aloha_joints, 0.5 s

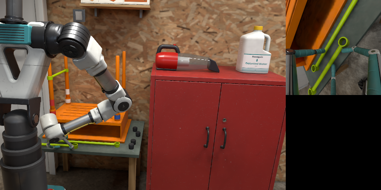R joints 50 26 -121 108 -15 -86 -62, 427 -4 465, 66 1 -75, -75 -2 -66, 62, tips 0 -37 186, 32 19 186, -32 19 186. Torso joints 205. Base. Camera -821 -520 1154, 96 6 -28, 7 -100 3
[0.874, 0.447, -2.106, 1.883, -0.268, -1.506, -1.081, 0.35, 0.000, -0.037, 0.186, 0.032, 0.019, 0.186, -0.032, 0.019, 0.186, 0.205, 0.000, 0.000, 0.000]

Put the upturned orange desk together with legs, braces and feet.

[0.879, 0.447, -2.101, 1.877, -0.261, -1.494, -1.083, 0.35, 0.000, -0.037, 0.186, 0.032, 0.019, 0.186, -0.032, 0.019, 0.186, 0.205, 0.000, 0.000, 0.000]
